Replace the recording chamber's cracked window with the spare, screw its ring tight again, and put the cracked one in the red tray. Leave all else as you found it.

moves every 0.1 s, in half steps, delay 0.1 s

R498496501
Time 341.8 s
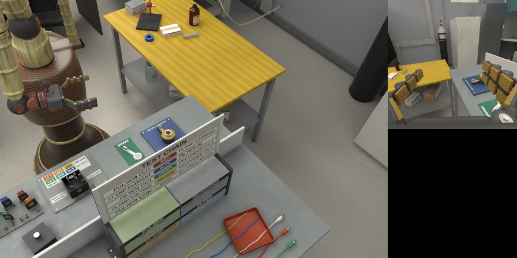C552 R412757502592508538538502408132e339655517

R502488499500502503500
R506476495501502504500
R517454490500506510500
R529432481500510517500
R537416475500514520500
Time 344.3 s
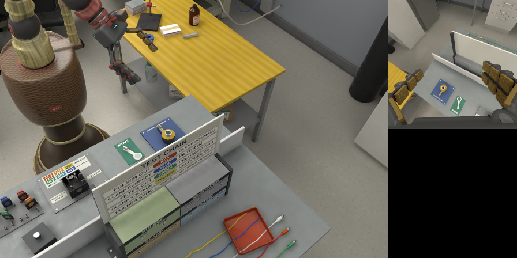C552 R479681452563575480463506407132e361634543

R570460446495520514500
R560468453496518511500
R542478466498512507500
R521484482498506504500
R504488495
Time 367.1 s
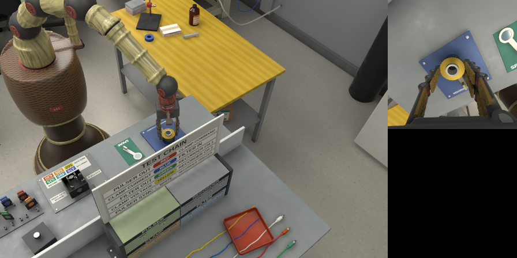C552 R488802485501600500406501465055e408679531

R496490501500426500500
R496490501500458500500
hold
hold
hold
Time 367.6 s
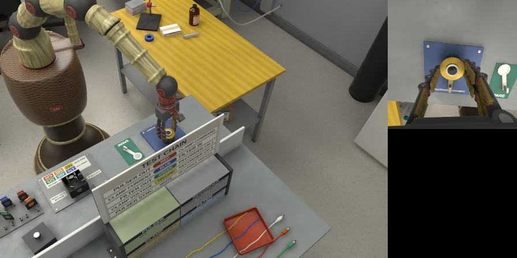C552 R488802485500600500430500428055e407678532

R497492502500498500511
R497494502
R497496502
hold
hold
R499496498500504500500
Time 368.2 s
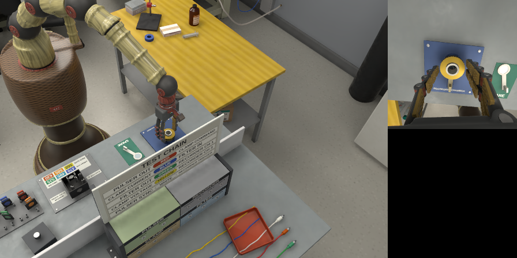C552 R487802485500600500431500428066e408679532

R499496498500528500500
R497496500500556500500
R497496502498582501500
R497496502497600500500
R498496501499608498500
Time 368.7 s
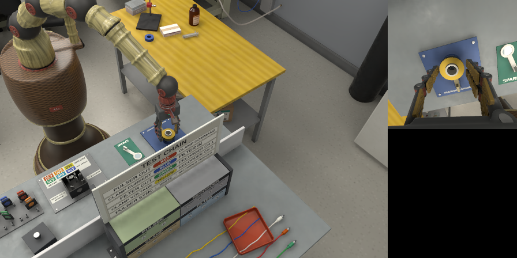C552 R488802485500600500403500476066e408679532

R496496501500610500500
R496496501500610500500
R498496501500610500500
R498494501500612500500
R498496501498612501500
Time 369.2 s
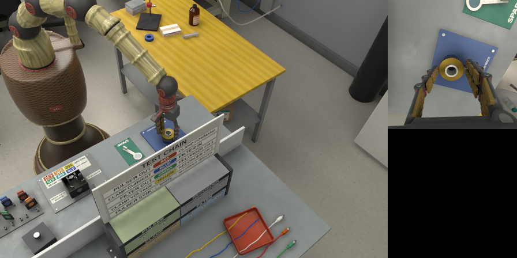C552 R488802485500600500429500571066e408679531

R496496501498610501500
R497496502499610498500
R496496501499610498500
R496496501500610500500
R497496500500610500500
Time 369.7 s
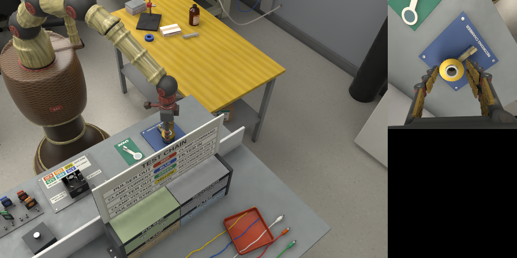C552 R487802485500600500523500597066e408679531

R498496501500610500500
R497496502500610500500
R497496502500610500500
R497494502500610500500
R497496502500610500500
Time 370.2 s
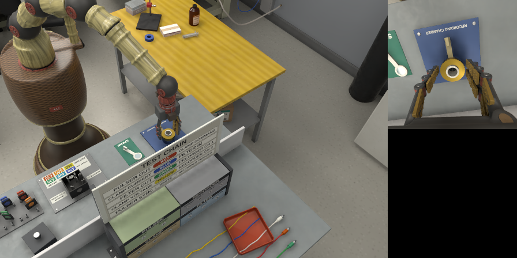C552 R488802485500600500595500532066e408679531

R497496500498610501500
R497496500498610501500
R498496501499610498500
R497496502499612498500
R496496501500612500500
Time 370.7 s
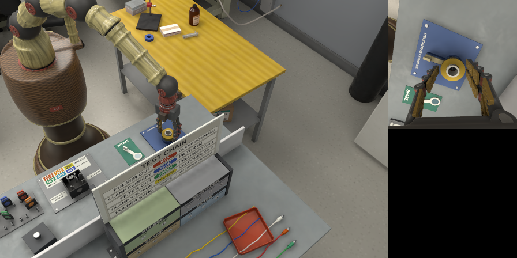C552 R488803485500600500576500435066e408679532

R497496502500610500500
R498496501500610500500
R497496502497606500460
R496496501497592500460
R497496502500572500460
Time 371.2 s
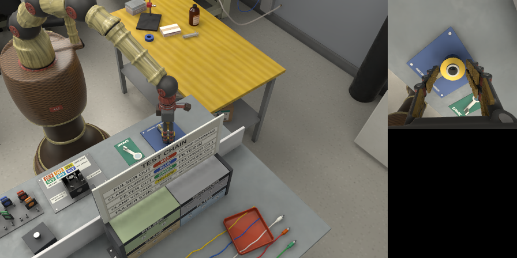C552 R488803485500600499490499400066e408679532

R498494501500540500500
R497496500500514500460
R497496502500502500460
R497496502500494500490
R497496502502472499490
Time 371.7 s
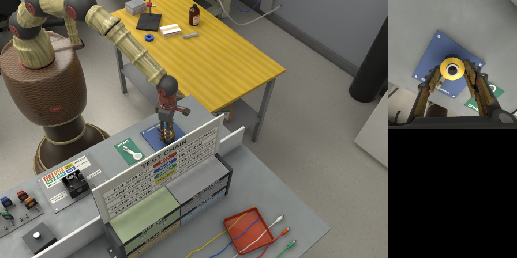C552 R488802485500600500473500404056e408679532

R497496502502444499490
R497496502502418499500
R497496502502400499500
R498496504502390499500
R498496504503388500500
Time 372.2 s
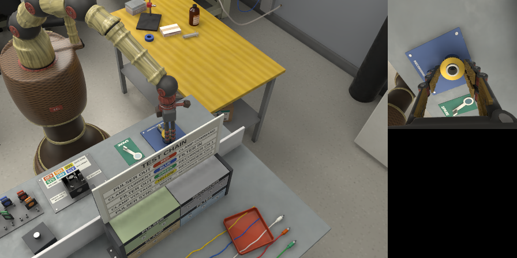C552 R488802485500600499547499412056e408679532

R496496505503388500500
R496496505503390500500
R496496505503390500500
R496496505501388502500
R495496506501388502500
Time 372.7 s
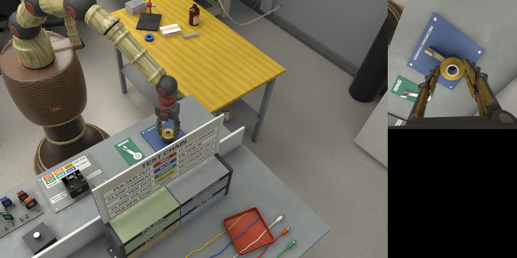C552 R488802484501600499599499483056e407679532

R495496506501388502500
R495496506502388503500
R495496506502390503500
R493496508501390502500
R493496508500388503500
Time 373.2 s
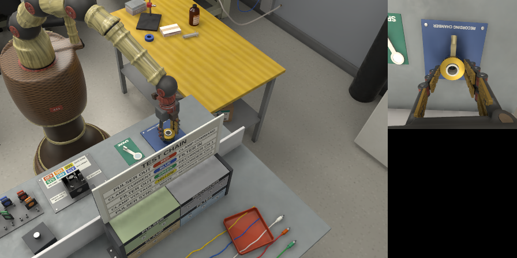C552 R488802484502600500558499582056e407678532

R492496506500388503500
R492496506500390503500
R492496506500390503500
R492496506500388503500
R491496504500388503500
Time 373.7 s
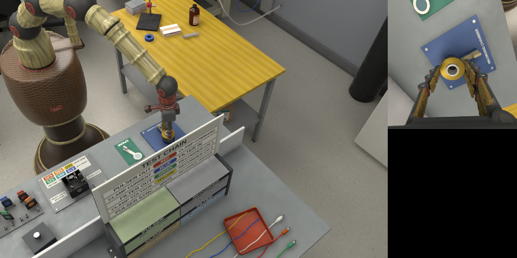C552 R488802485501600500460500592056e407679532

R492496503498388501500
R492496503498388501500
R494496502501390502500
R494494502501390502500
R494494502501390502500
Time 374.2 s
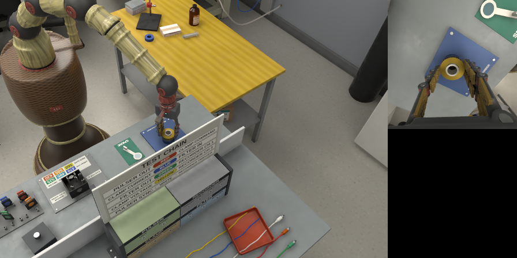C552 R488802485500600500403500524056e407679532

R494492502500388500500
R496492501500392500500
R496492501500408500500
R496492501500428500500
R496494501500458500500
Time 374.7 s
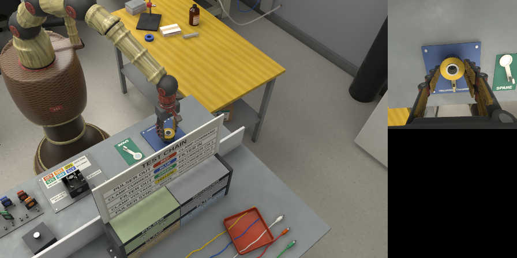C552 R488802485500600500426500433056e407679532

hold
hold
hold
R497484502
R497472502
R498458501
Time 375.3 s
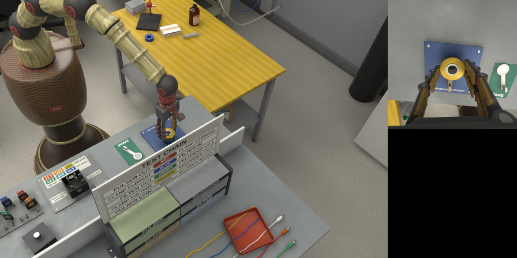C552 R488800485500600500431500428056e407677532

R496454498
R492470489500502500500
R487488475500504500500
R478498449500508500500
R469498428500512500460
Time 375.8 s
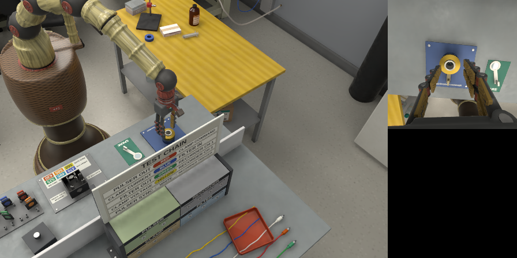C552 R486794481500600499429500429048e405676530

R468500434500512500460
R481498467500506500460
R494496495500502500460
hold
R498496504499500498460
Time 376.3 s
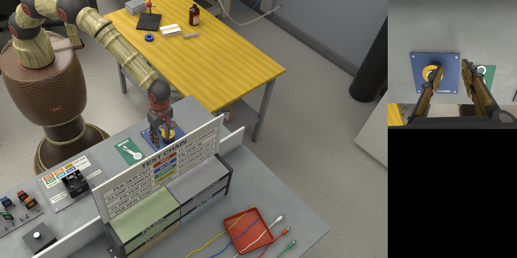C552 R482794470500600500425500434044e403677525

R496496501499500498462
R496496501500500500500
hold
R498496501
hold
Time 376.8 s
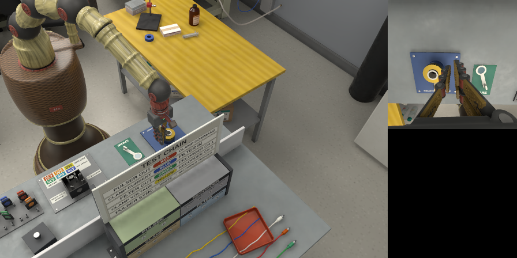C552 R482794471500600500425500434000e403677525

R497496502500500500540
R496496505500500500540
R500496510500498500540
R503498518500498500540
R508498524500496500540
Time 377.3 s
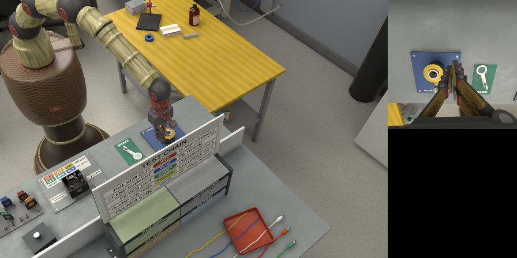C552 R482794472500600500425500434004e403677526

R510498530500494500540
R512498536499494498540
R513498538499494498540
R512498536502496499538
R510498530502496499500
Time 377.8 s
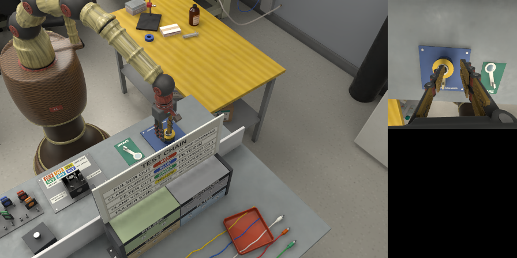C552 R486795480500600499429500430047e405676531

R507498522500496500500
R504496515
R501496512
hold
hold
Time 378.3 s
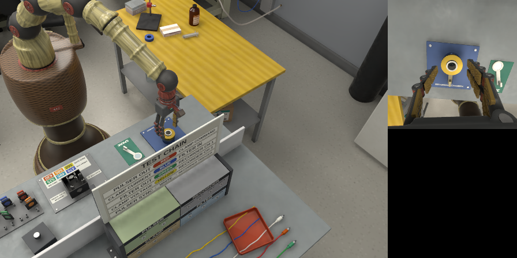C552 R488795485500600500430500429072e406676533

hold
R496500501
R497506502
R497514502
R498518501500498500500
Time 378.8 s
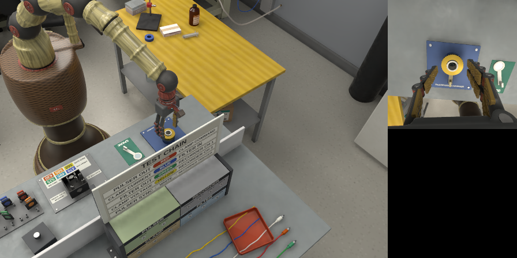C552 R488797485500600500430500429072e406677532

R497520500
R496518501502500499460
R496512501502500499460
R497506502500500500460
R498500501
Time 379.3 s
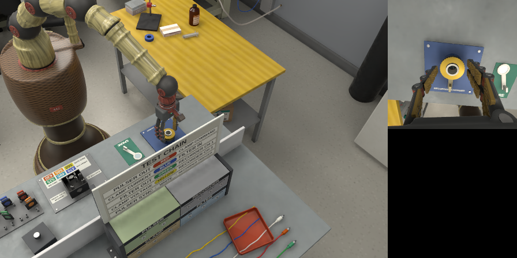C552 R488802485500600501430500428072e408679531

hold
R497496500499500498460
R496496501500500500460
R497496502500500500460
R497496502500500500490
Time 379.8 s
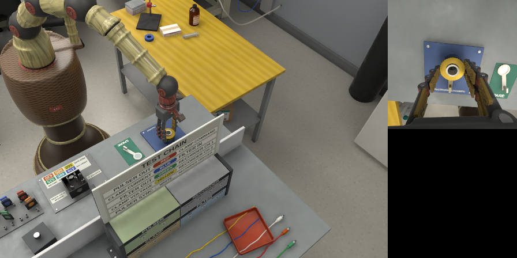C552 R488802485500600500430500428056e408679531

R497496502500500500490
R497494502500500500490
R497492502
R497488502
R497486502
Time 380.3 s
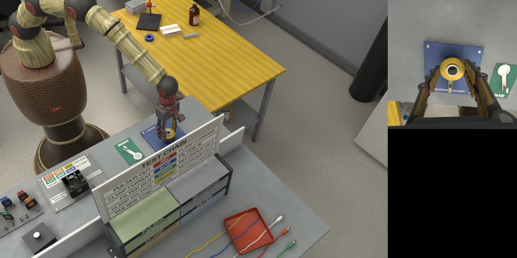C552 R488802485500600500430500428056e408679532

R497482502
hold
hold
hold
hold
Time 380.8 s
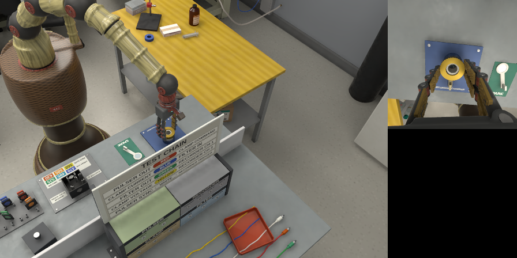C552 R488801485500600500430500428056e407678532

hold
R497494500
R496488501
R496480501
R497468502
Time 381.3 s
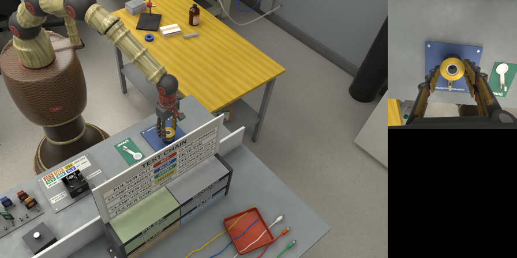C552 R488800485500600500430500428056e407678532

R497458502
R494462495
R490480483500502500500
R483494463500506500500
R472502439500512500500
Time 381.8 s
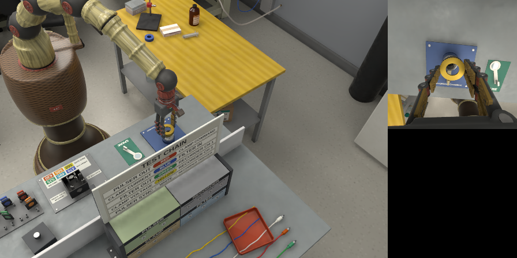C552 R487794483500600500430500429056e405675532

R464506422502514499500
R463512416499514498500
R464520417499512498500
R463530420497512500500
R467538432498512501500
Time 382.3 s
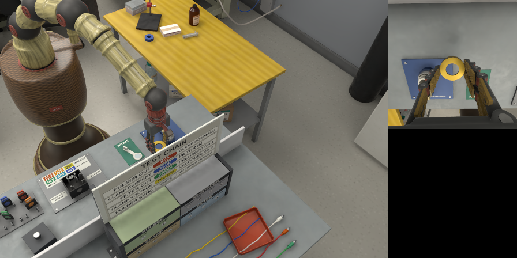C552 R477799459500600501421501439056e402683519

R477546452
R488544477499504498500
R492532493
R497516500
R497510502
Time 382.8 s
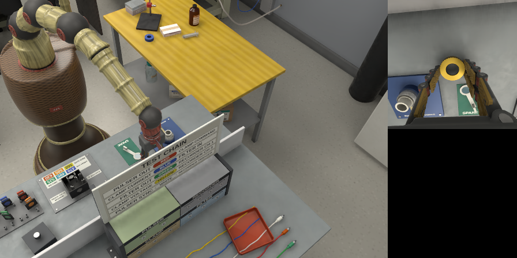C552 R474810452500600500419500442056e402689514

R497508502500500500514
hold
hold
hold
hold
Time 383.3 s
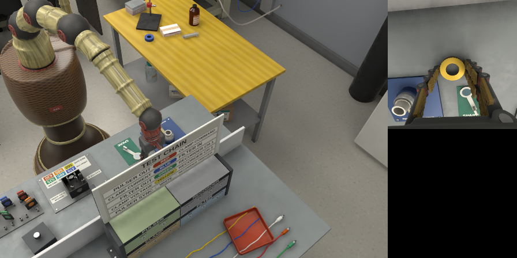C552 R474811452500600500419500442068e403691513

hold
hold
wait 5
R498478501
R498460504500500500471
R502444513500498500500
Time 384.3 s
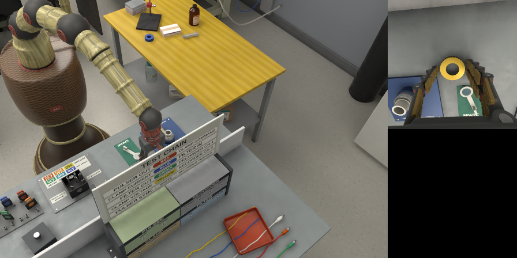C552 R474809452500600500419500442070e402689514

R506442528500496500500
R518446551500492500500
R526458573500488500500
R533474585500486500500
R533482585500486500500
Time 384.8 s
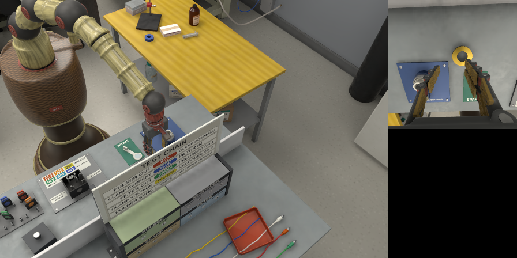C552 R479797465501600500423500436053e403679523

R530490585501488502500
R528494579501488502500
R521496559502490499500
R513500538502494499500
R503510518
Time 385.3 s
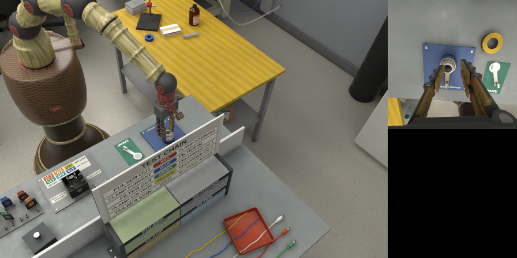C552 R487796484500600500430500429041e406676532

R498520507500500500484
R496520501
R498512501
R498502501
hold
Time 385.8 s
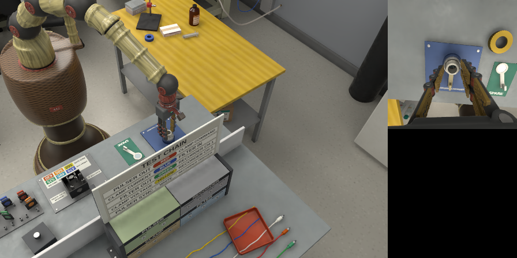C552 R488801485500600500430500428041e408679532

R496496501
hold
hold
hold
hold
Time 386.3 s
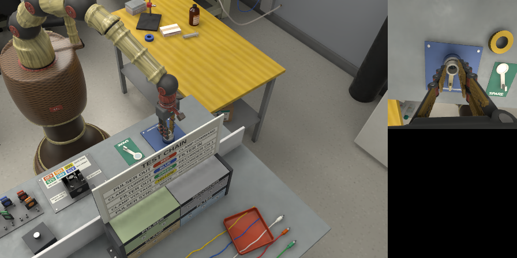C552 R488801485500600500430500428028e407679532

R497488502
R497478502
R497466502
R496460501
R496454501
R497452500
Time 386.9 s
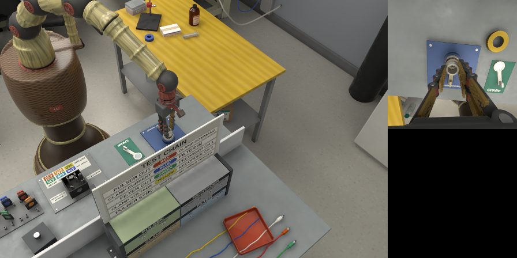C552 R488794485500600500430500428028e405675533

R488466494
R472486486500504500500
R449502471500508500500
R429504458500512500500
R417514455502514499500
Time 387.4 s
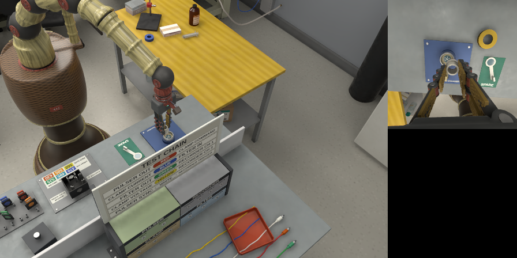C552 R480790480500600500427500431028e400670531

R422522456500514500500
R441534467498510501500
R463542480
R482546493500502500500
R494540499
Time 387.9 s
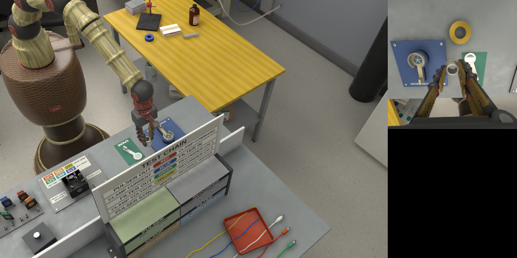C552 R465799471500600500422500438028e395671525

R497532500
R496524501
R497518502
R498510501500500500513
hold
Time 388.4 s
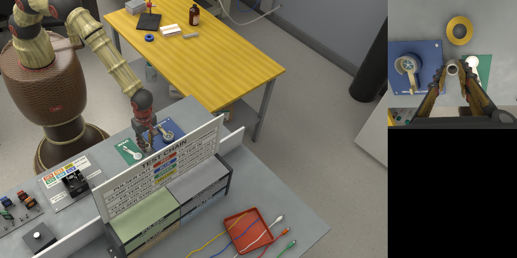C552 R465807471500600500421500438028e397675524

hold
hold
hold
hold
hold
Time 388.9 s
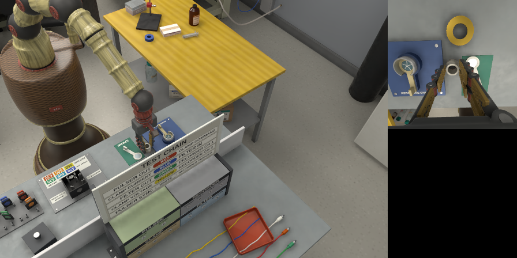C552 R465808471500600500421500438041e397675524

hold
hold
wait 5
R497480502
R497464502499500498475
R501456512495500496500
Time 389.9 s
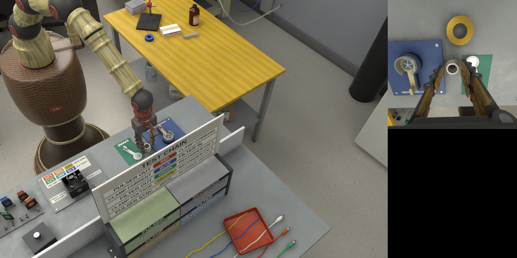C552 R465805471500600500421500438041e396673525

R505460524491500494500
R516470545484502489500
R523480565478502484500
R525490574474502482500
R526492573473502480500
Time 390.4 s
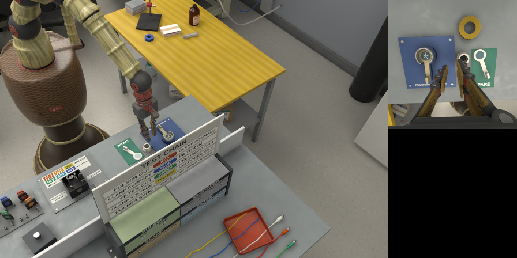C552 R470798484511598484421499439016e393662538

R525496571476500481500
R524496567476500481500
R518496551482502486500
R512496533490502490500
R505496514495500494500
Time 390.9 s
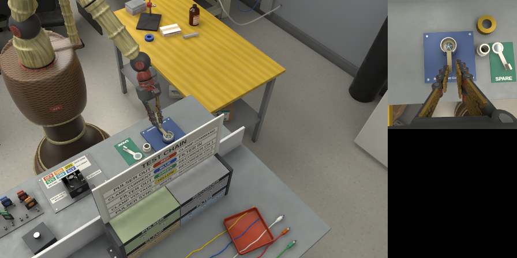C552 R477798499525591467420500440016e390660552

hold
R498496501500500500500
R497496502
hold
hold
